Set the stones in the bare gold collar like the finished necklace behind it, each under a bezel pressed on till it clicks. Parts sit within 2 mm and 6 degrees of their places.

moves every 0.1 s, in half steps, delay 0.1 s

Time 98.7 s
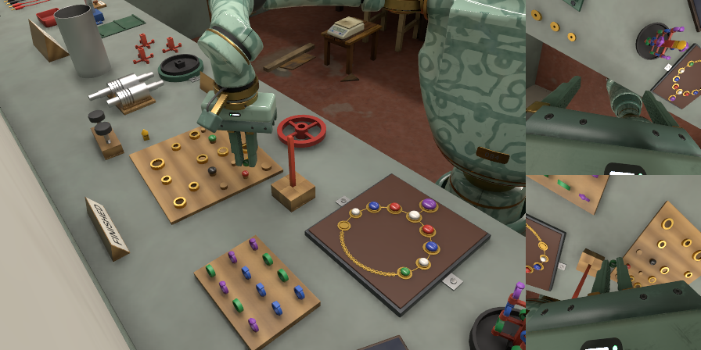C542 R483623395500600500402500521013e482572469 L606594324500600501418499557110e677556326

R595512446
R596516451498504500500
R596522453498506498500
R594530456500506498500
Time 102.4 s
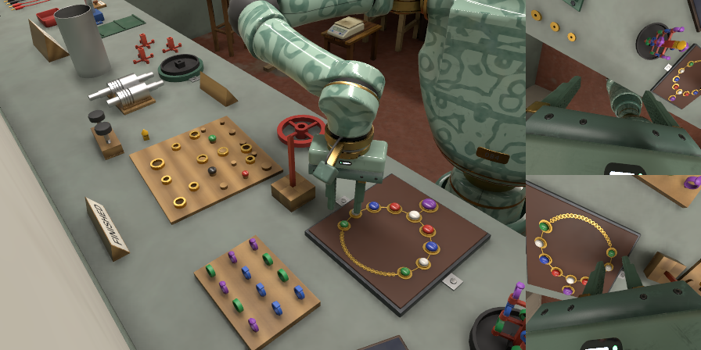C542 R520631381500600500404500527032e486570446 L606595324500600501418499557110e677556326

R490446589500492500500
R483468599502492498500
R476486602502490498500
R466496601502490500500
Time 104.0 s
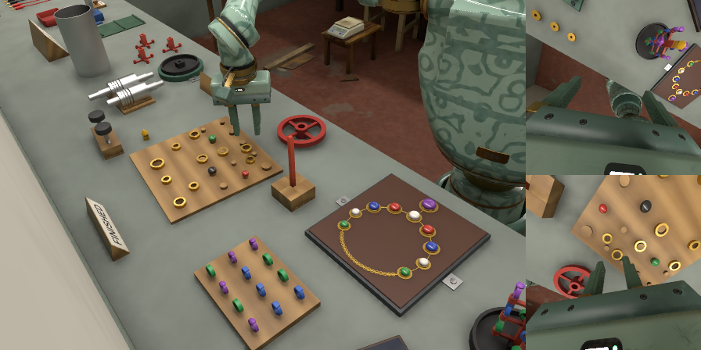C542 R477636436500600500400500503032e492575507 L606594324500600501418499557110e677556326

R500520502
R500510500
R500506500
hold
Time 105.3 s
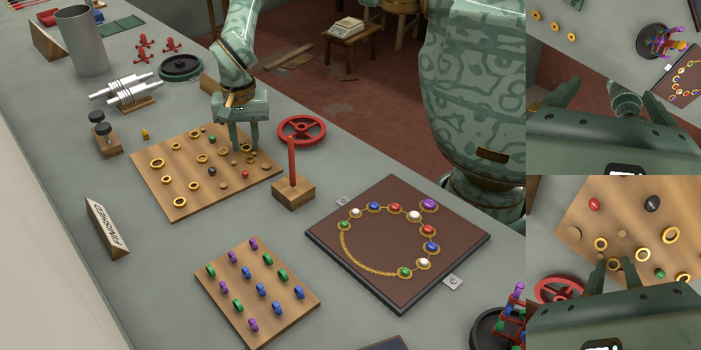C542 R476645437500600500400500501032e491576506 L606594324500600501418499557110e677556326

hold
hold
R502498502500500500468
hold
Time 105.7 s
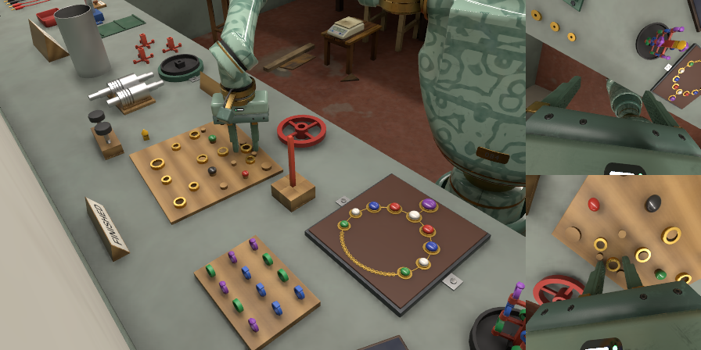C542 R476646437500600500400500501023e491576506 L606594324500600501418499557110e677556326

R500500500
hold
R500494500
R500482500
R508466497
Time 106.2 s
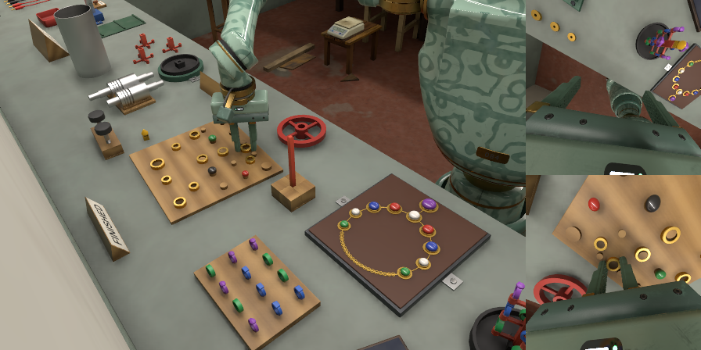C542 R476645437500600500400500501023e491576506 L606594324500600501418499557110e677556326

R523454491
R546450481
R572450468
R589458460
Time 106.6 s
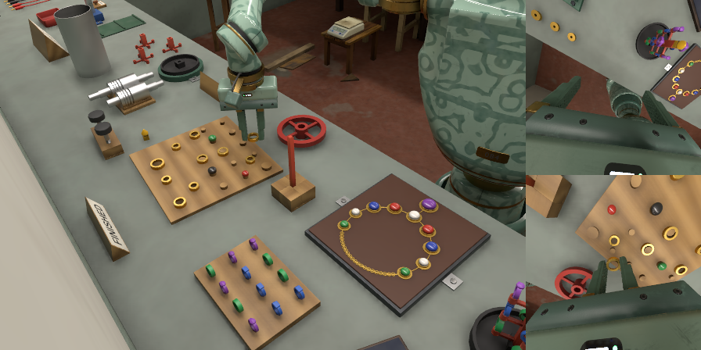C542 R485634433499600500400499502023e491575505 L606594324500600501418499557110e677556326

R596468455e475490451
R598478449e473488437
R599484445e471484422
R597490443500498498500e472482408
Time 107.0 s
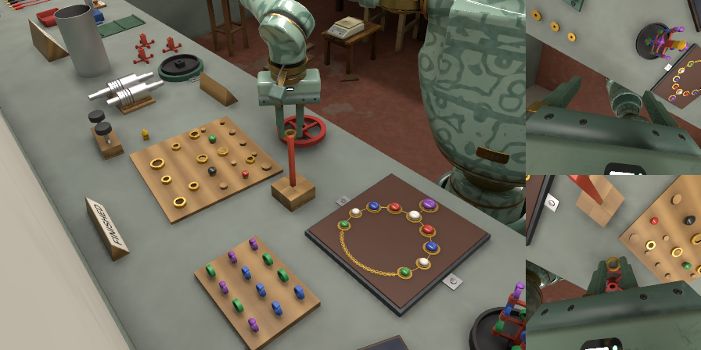C542 R503629424499600500400499501023e487574496 L606594324500600501418499557110e677556326

R594494438
R592498432
R589500428
R585504425498500498500
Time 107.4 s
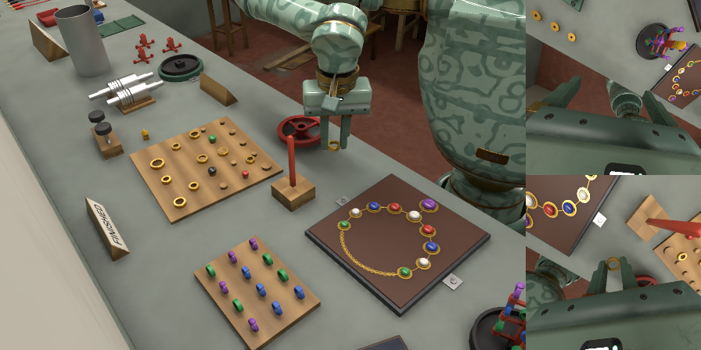C542 R522628411499600501400499501023e482570473 L606594324500600501418499557110e677556326

R581506423
R580510419
R576514416
R570520419
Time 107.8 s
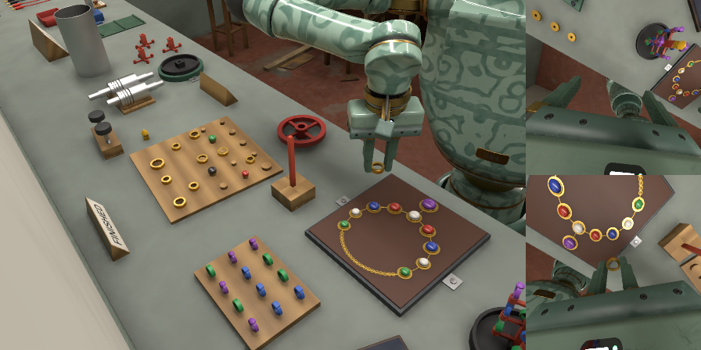C542 R539630394499600501400499501023e486567446 L606594324500600501418499557110e677556326

R563524427
R547528445
R526530469
R512528487
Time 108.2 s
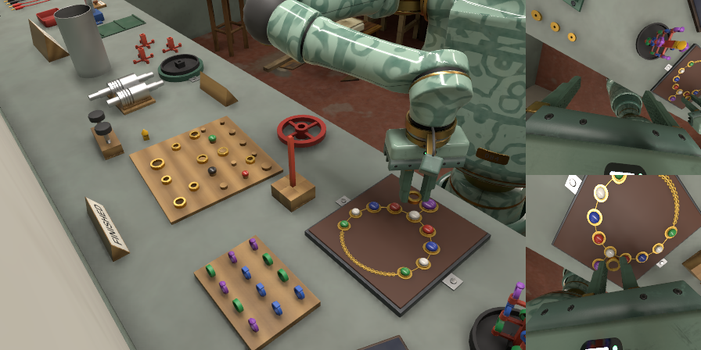C542 R550635381500600501400500501023e495569427 L606595324500600501418499557110e677556326

R502520496
R500512498
hold
hold
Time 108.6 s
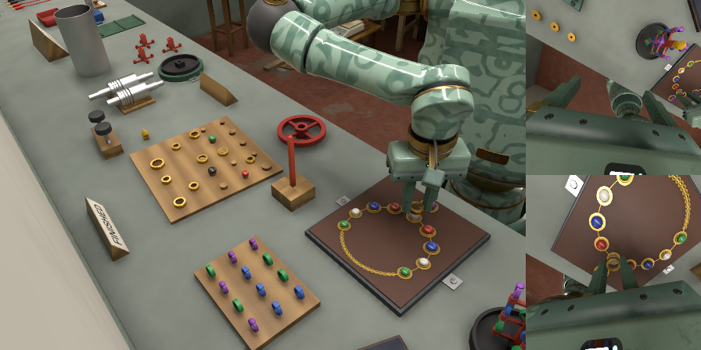C542 R551639380500600500400500501023e496573425 L606594324500600501418499557110e677556326

hold
R500508502
R500516504e500520502
R500518502
R500514502
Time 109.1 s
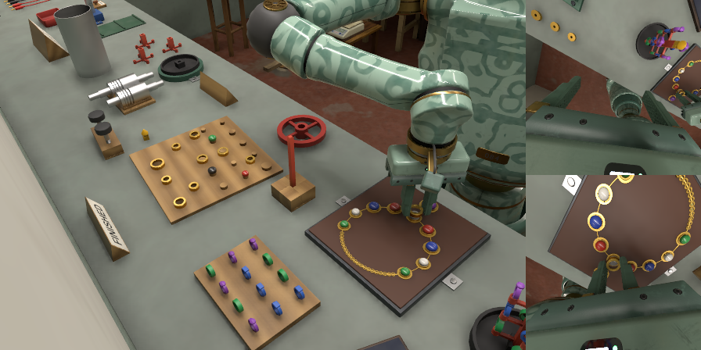C542 R551641380500600500400500501023e496574425 L606594324500600501418499557110e677556326

R500514502
R500514500
R502514502
R502518502
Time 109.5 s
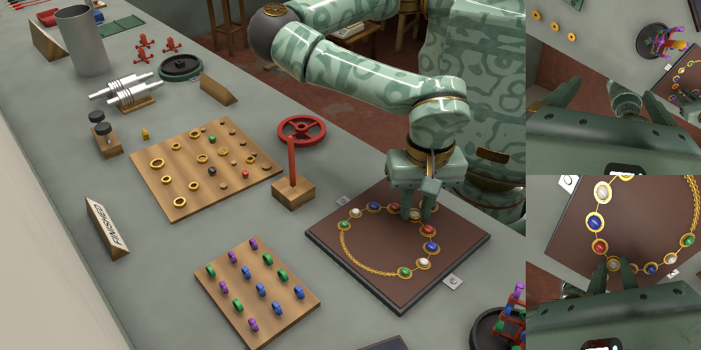C542 R551643380500600500400500501023e496577425 L606594324500600501418499557110e677556326

R502520502
R500522502
hold
hold
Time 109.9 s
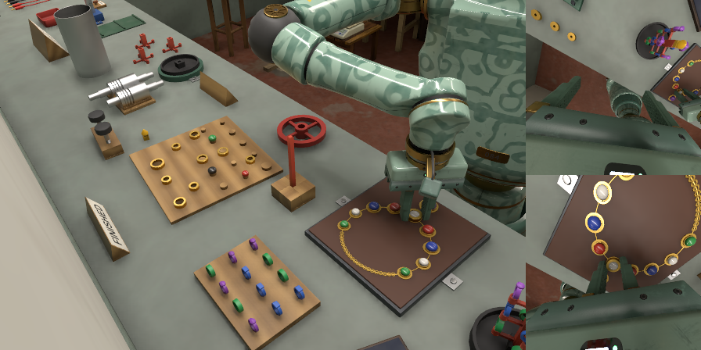C542 R551644380500600499400500501023e496577425 L606594324500600501418499557110e677556326

R502512502
R502504502
R502500502
R502498502
hold
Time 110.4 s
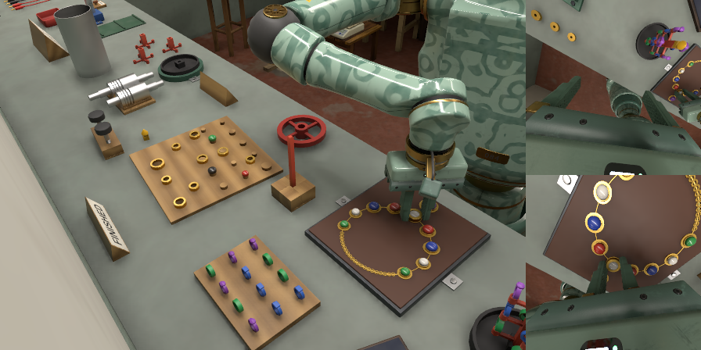C542 R551644380500600500400500501023e496577425 L606594324500600501418499557110e677556326

hold
R502498502500500500510
R502498502500500500507
hold
hold
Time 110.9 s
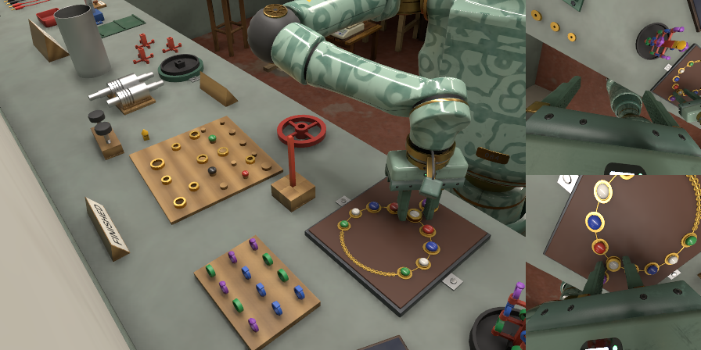C542 R551644380500600500400500501030e496577425 L606594324500600501418499557110e677556326

R500492500
R500482500
R493468507
R482456520
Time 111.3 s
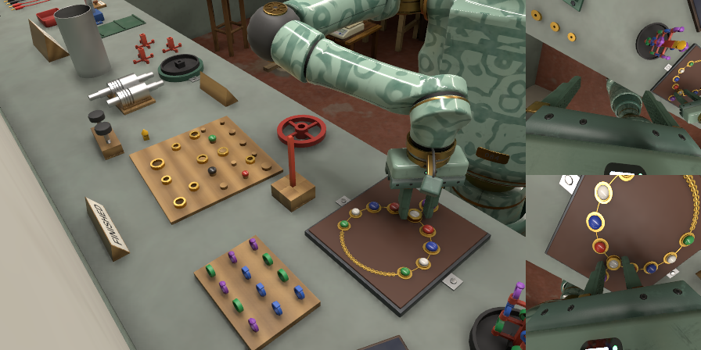C542 R551642380500600500400500501030e496576425 L606594324500600501418499557110e677556326

R463452538
R445454556
R432462569
R423472574
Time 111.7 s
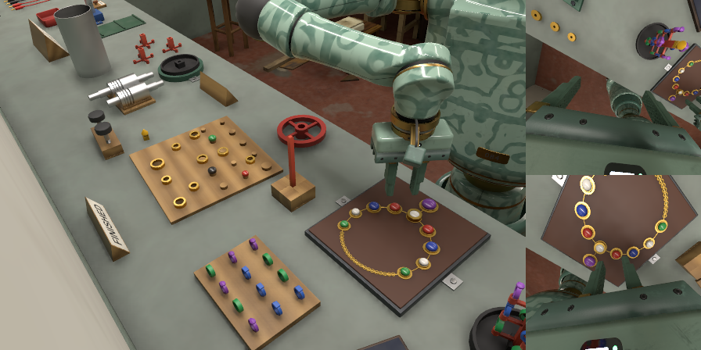C542 R544633387500600499400500501030e490569435 L606594324500600501418499557110e677556326

R421480574
R419484573
R415488571
R412492568
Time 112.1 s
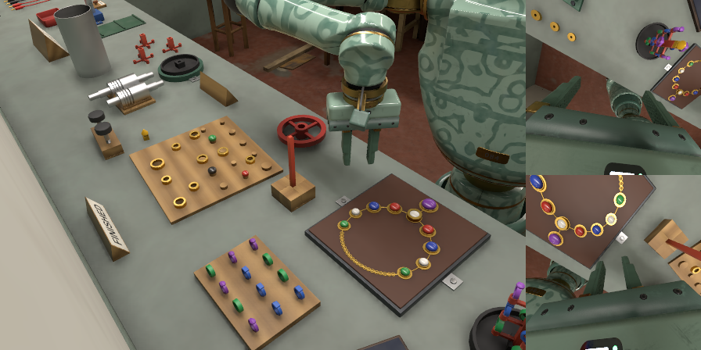C542 R527628402500600499400500501030e483568460 L606594324500600501418499557110e677556326

R410496564
R408500562
R405504558
R401506553
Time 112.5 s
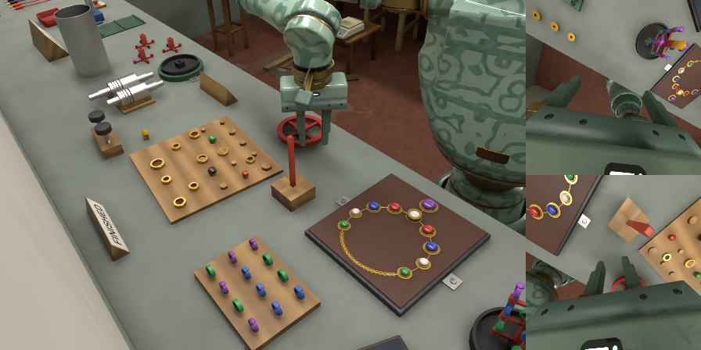C542 R508627416500600499400500501030e484571484 L606594324500600501418499557110e677556326

R400508551
R400512549
R400518545
R399522541
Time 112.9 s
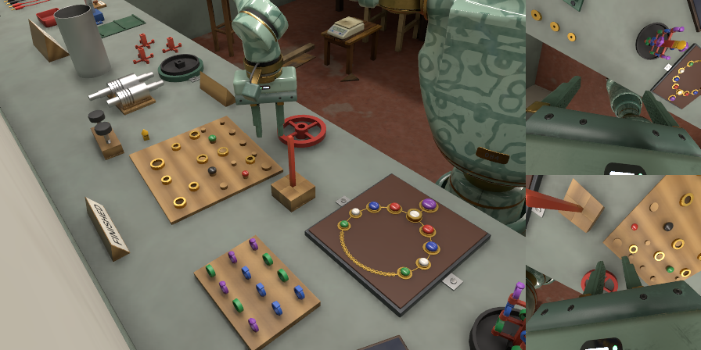C542 R488628426501600499400501501030e488574499 L606594324500600501418499557110e677556326

R405528537
R416536533
R437540525
R464538514
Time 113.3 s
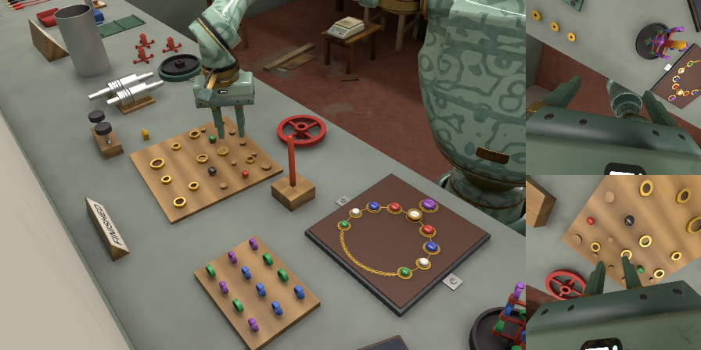C542 R467635434501600499400501501030e490575503 L606594324500600501418499557110e677556326

R485530504
R498520502
R500512502
R500506502
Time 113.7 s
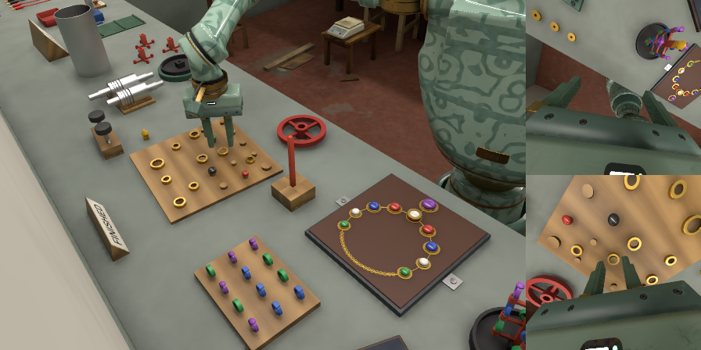C542 R464641435500600500400500501030e490576502 L606594324500600501418499557110e677556326

R500502500
hold
hold
hold
R500506500
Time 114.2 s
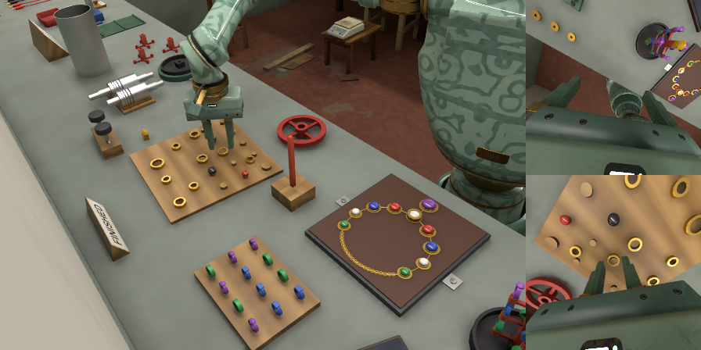C542 R464642435500600500400500501030e489576502 L606594324500600501418499557110e677556326

R502512500
R502514500
R502514502
R500510502
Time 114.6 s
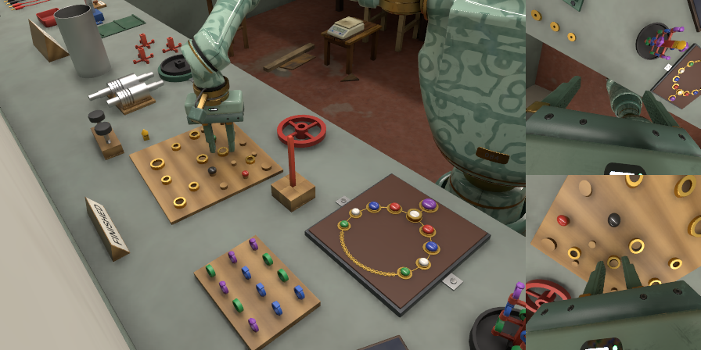C542 R464645435500600500400500501030e489577502 L606594324500600501418499557110e677556326

R500506500
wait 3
R500500502500500500470
hold
hold
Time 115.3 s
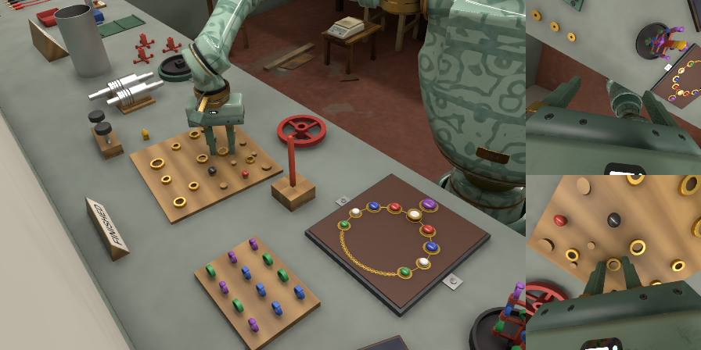C542 R464646435500600499400500501030e489577502 L606594324500600501418499557110e677556326

hold
hold
hold
R502492500
R502480500
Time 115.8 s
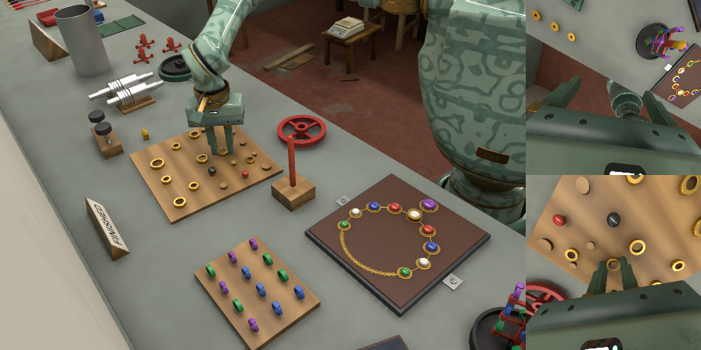C542 R464646435500600500400500501023e489577502 L606594324500600501418499557110e677556326

R510468497
R527456495
R551454490502498500500
R576456483502496500500
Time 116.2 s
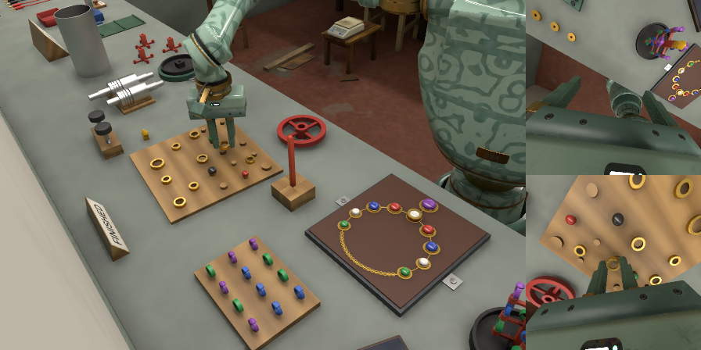C542 R466640435500600499400500501023e490576503 L606594324500600501418499557110e677556326

R593464476500496498500
R600472473500496498500
R600478471500496498500
R600482467500494498500
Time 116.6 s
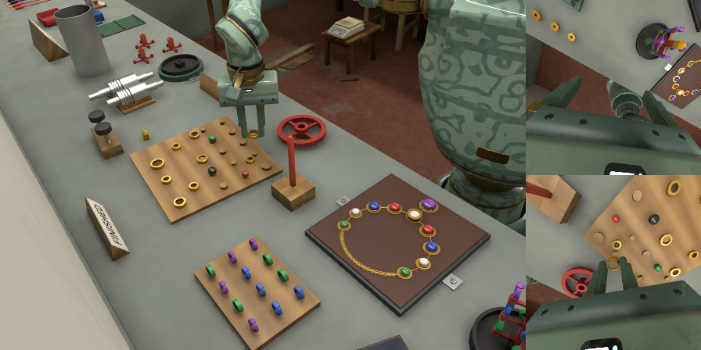C542 R484632430499600500400499498023e490575503 L606594324500600501418499557110e677556326

R601488463e480488449
R600492457500496498500e477482433
R596492451500496498500
R595496446500496498500
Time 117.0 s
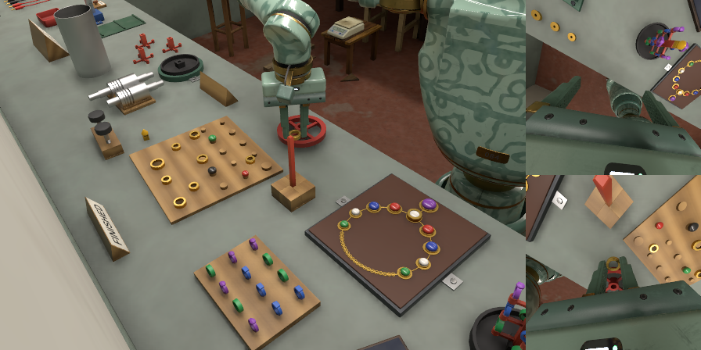C542 R505629423499600500400499495023e486573492 L606594324500600501418499557110e677556326

R591500440498496498500
R586500433498496500500
R583502429498494500500
R579504423
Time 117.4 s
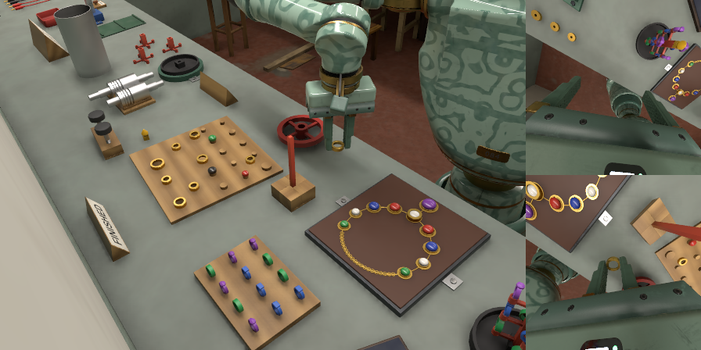C542 R524628411499600500400499492023e482570469 L606594324500600501418499557110e677556326

R574506418500496498500
R568508415500496498500
R566510415498496498500
R564514413498496498500
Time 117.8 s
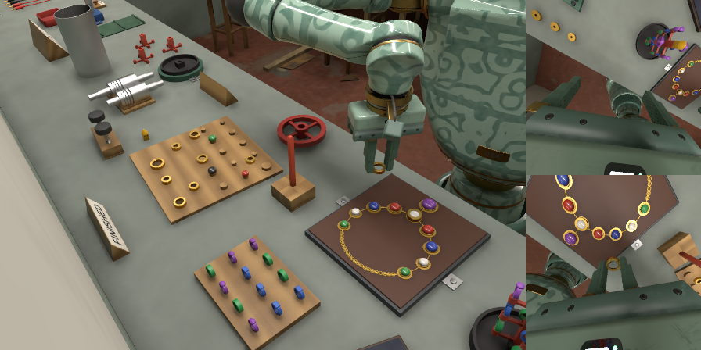C542 R539630394499600501401500489023e487569443 L606594324500600501418499557110e677555326

R558518416498496500500
R551522421498496500500
R539526440498496500500
R524528465498496498500
